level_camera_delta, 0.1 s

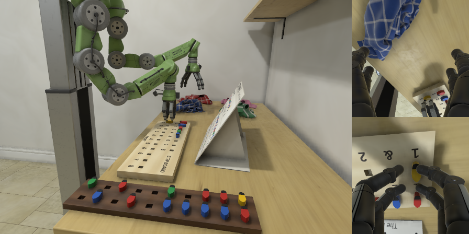R -30 315 1132, 0 100 0, 20 0 98, 19, tips 19 -18 147, 18 18 146, -18 17 146, -18 -16 147. L 107 191 1433, 0 100 0, 73 0 -68, 126, tips 18 74 147, 18 -74 147, -18 -74 147, -18 74 147. Base. Camera 379, 0 27 96, 100 -1 0

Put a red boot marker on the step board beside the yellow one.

R498491462500514500501t499500500i500500500m500500500r500500500 L500500500500500500500 B500500500
